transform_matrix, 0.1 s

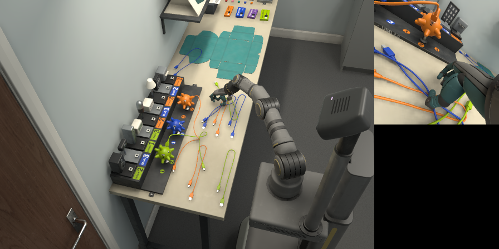R 461 -463 14, 6 16 -99, 94 -33 0, 19, tips 13 17 90, 14 62 92, 6 36 63. Base. Camera 137 869 1491, 23 -60 -77, -96 -28 -7
matrix: 0.326 0.944 0.057 0.461 0.930 -0.331 0.161 -0.463 0.171 0.000 -0.985 0.014; gripper: 0.019; thumb: 0.013 0.017 0.090; index: 0.014 0.062 0.092; middle: 0.006 0.036 0.063
base: 0.000 0.000 0.000

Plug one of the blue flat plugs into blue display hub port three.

matrix: 0.325 0.944 0.057 0.461 0.930 -0.330 0.161 -0.462 0.171 0.000 -0.985 0.039; gripper: 0.020; thumb: 0.014 0.017 0.090; index: 0.014 0.062 0.091
